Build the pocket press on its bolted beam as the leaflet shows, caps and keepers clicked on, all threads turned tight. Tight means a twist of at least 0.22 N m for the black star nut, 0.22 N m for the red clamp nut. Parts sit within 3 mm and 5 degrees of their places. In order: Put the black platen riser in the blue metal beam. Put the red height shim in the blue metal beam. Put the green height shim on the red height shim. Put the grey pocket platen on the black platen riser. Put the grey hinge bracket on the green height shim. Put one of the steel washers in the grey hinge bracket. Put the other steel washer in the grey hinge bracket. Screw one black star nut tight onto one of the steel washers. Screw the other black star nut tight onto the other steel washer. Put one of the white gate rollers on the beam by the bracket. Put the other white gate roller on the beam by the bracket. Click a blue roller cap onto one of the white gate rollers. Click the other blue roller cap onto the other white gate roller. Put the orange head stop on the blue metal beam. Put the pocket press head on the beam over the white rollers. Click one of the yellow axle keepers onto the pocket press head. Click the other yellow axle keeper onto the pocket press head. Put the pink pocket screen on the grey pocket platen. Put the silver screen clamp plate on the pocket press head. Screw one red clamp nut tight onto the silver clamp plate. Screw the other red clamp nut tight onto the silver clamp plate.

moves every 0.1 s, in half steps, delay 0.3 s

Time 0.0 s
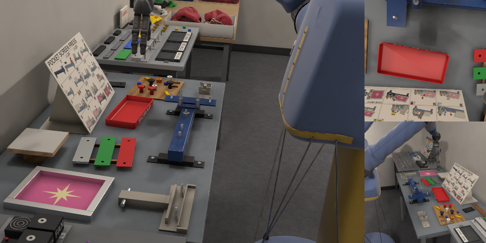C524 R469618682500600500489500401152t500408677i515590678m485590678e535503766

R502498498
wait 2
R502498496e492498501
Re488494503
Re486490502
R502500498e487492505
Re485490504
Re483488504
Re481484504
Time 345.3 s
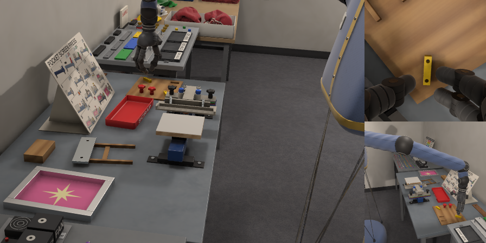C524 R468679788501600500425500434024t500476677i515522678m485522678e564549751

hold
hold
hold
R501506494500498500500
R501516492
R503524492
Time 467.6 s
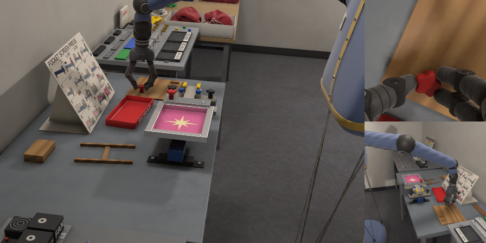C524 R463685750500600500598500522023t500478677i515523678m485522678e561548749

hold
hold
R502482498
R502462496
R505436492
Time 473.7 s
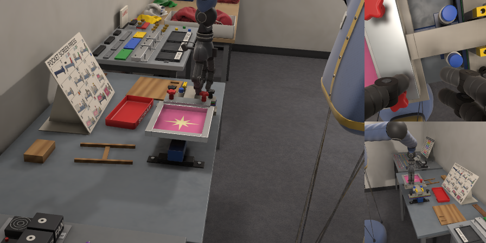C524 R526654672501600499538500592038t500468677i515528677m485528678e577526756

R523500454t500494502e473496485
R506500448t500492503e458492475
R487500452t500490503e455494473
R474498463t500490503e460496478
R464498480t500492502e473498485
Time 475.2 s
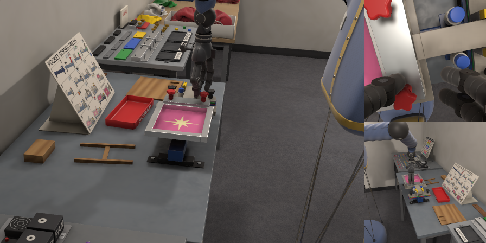C524 R524655670501600500538500592043t500463678i515529678m485529678e574526755

R540498466
R523498454t500496501
R505500450t500493502
R487500454t500491503
R478500463t500489503
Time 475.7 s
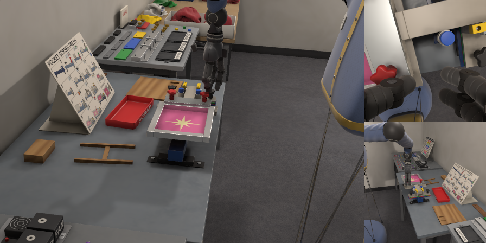C524 R534654671501600500538500592029t500477674i515529678m485529678e580527758

R482498478t500490503
Rt500490503
R498498498
R502498498
R498498498t500499500
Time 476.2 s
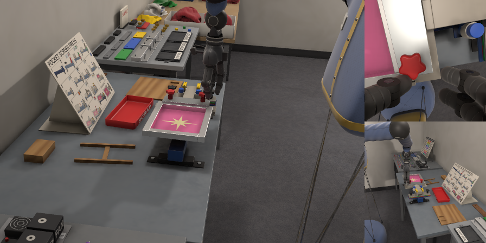C524 R532654662501600500538499593037t500469677i515529678m485529678e570525752

R484498498t500501500e496498498
R468498501t500503499e492496495
R461498510t500504499e500498500
R465498522t500505499
R480496536t500506499
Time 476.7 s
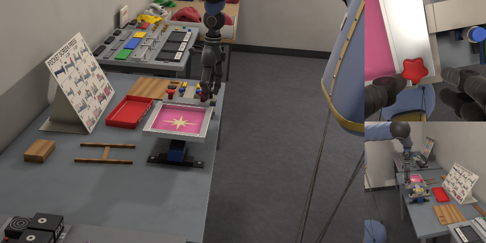C524 R531655662501600500537500593042t500464678i515529678m485529678e569525751

R496498542t500507498
R516498540t500508498
R531498533t500507498
R544496519t500507498
R548496503e534506520
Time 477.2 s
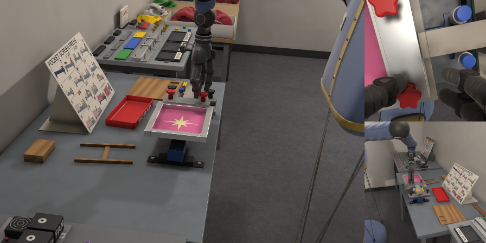C524 R523655669501600500538500593041t500466678i515529678m485529678e572525753

R546498483t500501500e513502507
R538498468t500498501e494500497
R523500456t500495502e475500487
R505500450t500493502e460496478
R489500453t500490503
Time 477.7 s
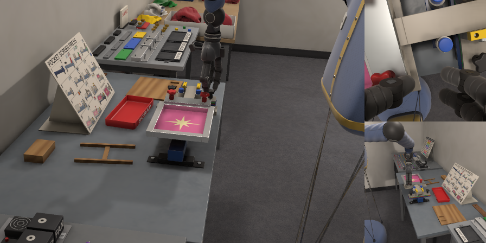C524 R533655673501600500538500593030t500477674i515529678m485529678e581527758

R474500461t500489503
R462498478t500490503
R454498495t500492502
R456498513t500496501
R467498525t500500499
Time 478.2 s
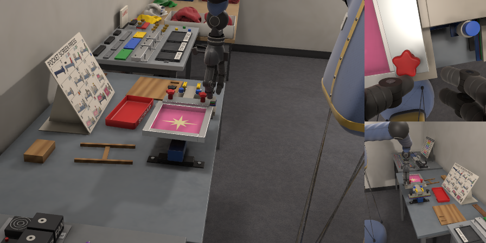C524 R533655663501600500537499593034t500473676i515529678m485529678e571525752

R482498534t500503499
R496498538t500505499e534504522
R514496538t500507499e543504527
R531496533t500509498e549508529
R544498521t500509498e547512527
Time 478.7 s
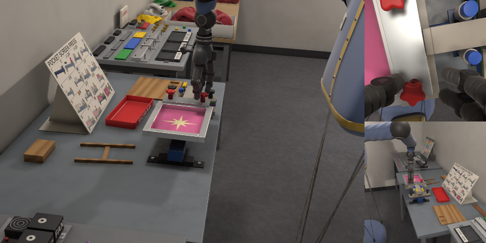C524 R524655666501600500537500593045t500462678i515529678m485529678e570526752

R550498505t500509498e536510520
R550498483e515508510
R540498466t500499501e492502497
R523500454t500497501
R506500448t500494502
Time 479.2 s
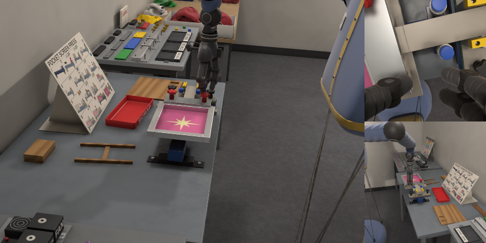C524 R530655674501600500538500592033t500474675i515529678m485529678e581527758

R487500452t500490503
R474500463t500489503
R464498478t500489502
R457498491t500491502
R467500492t500496501e485496490
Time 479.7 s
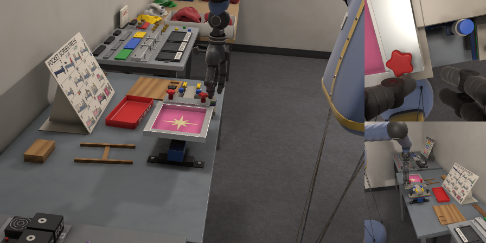C524 R535655664501600500538499593030t500476675i515529678m485529678e573526754

R483500486
R496498485t500502500
Rt500504499
Rt500505499
hold
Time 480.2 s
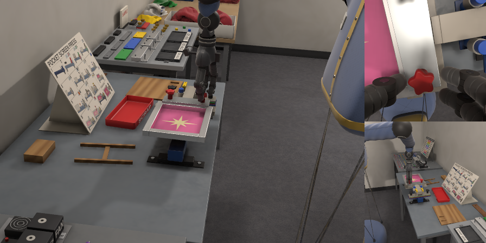C524 R526655661501600500537499593042t500464678i515529678m485529678e566524749

R502498496500506500500
R500498496500534500500
R498498496500566500500
R500498498500582500500e509508507
R500498498500578500500
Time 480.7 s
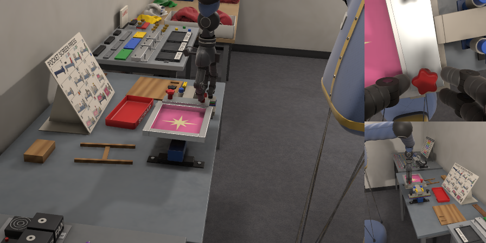C524 R526655660501600500539499592037t500469677i515529678m485529678e565525749

R502498498500550500500
Rt500505500i500495500m500497501
R502498498t500506500i500494500m500496501
Rt500506500i500494500m500495500
Rt500506500i500494500m500494500
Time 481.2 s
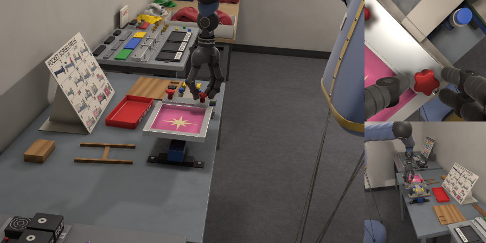C524 R526656660501600499584499555037t500469677i515529678m485529678e566526749

Rt500501500i500494500m500494500
Ri500494500m500494500
Ri500499499m500494499
Rm500494500
Rt500501499m500494500
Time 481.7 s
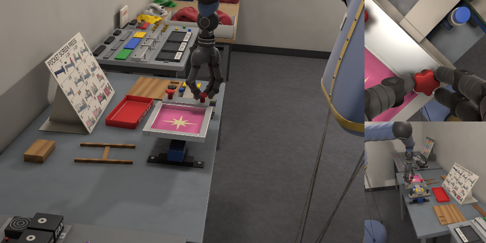C524 R526656660501600499584499554025t500475677i515522679m485522678e566526749

Rt500508497i500493498m500496498
Rt500518494i500486496m500489495
Rt500523491i500482494m500485493
hold
Ri500483494
Rt500522491m500484493
Ri500482493
Rt500523490
R502496498500506502500t500524490i500481493m500483493
R502496498502530500500
R502496498502556500500t500525489m500482492e502502502
R500496498500570500500i500480492
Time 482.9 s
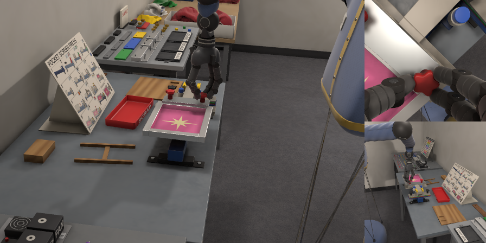C524 R526656660501600499584499554019t500476676i515519678m485517678e566526749

R502496500500568500500t500526489m500481492
R502496500500542500500t500527488i500478491m500480491
R502496498500516500500t500529487m500479491
hold
hold
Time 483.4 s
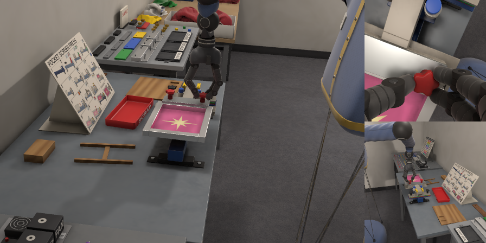C524 R526656660501600500599499512019t500476676i515519678m485516678e566527750

R502496500502538500500e504498502
R502496500502578500500
R504496500500596500500e510506505
R504496500500598500500
R504496500502598500500
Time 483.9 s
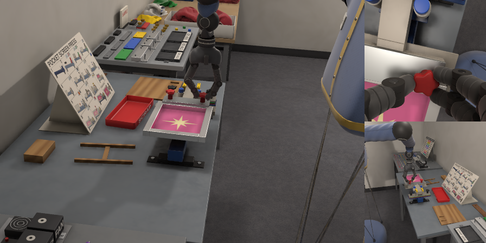C524 R526656660501600500600499495019t500477676i515519678m485517678e566527750

R506496501502592500500e506508505
R506496501500560500500
R504496500500526500500m500476489
hold
hold
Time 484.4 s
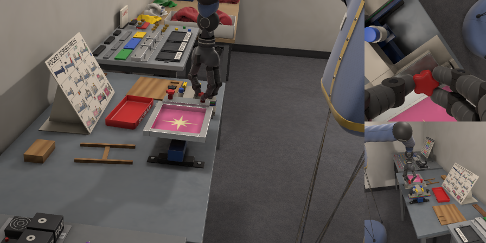C524 R526656660501600500563500423019t500476676i515518678m485518678e566529750

R504496498500482500500
R502496498500462500500t500522491i500484494m500481492
R502496498500470500500t500507497i500494498m500494498
R502496498502488500500t500499500i500501500m500502500
Rt500498500i500502500m500503501
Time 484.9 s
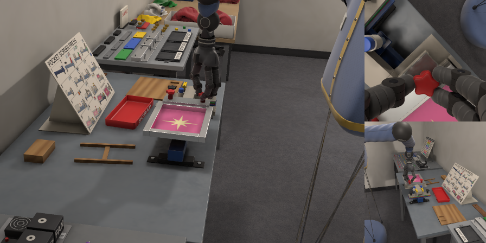C524 R526656660501600500560499420019t500477676i515518678m485518678e567529751

Rt500497500i500502500m500504500
Rt500496500i500503500m500504500
Rt500492500i500510500m500511500
Rt500495500i500508500m500509500
Rt500498500m500506500
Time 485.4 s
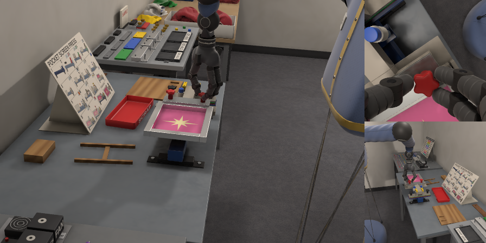C524 R526656661501600500570500429025t500474677i515521678m485521679e566529750

Rt500501500
hold
hold
R502484498t500492500i500508500m500508500
R502468500t500483500i500517500m500516500e515484508
R499446510500494500500t500476500i500524500m500523500e531470515
